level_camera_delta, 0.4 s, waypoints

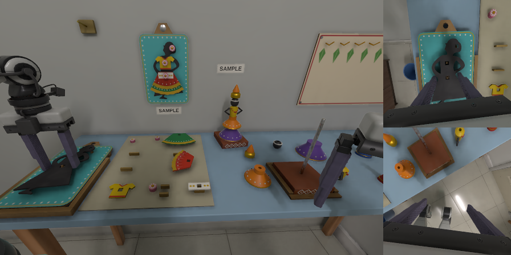R 294 240 152, 0 100 0, 81 0 -59, 128. L -386 291 351, 0 100 -1, 99 0 15, 67. Base. Head 36 26. Camera 334, 0 44 90, 100 0 0

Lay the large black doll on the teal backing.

R500500500 L500510500500500500496 B500500500
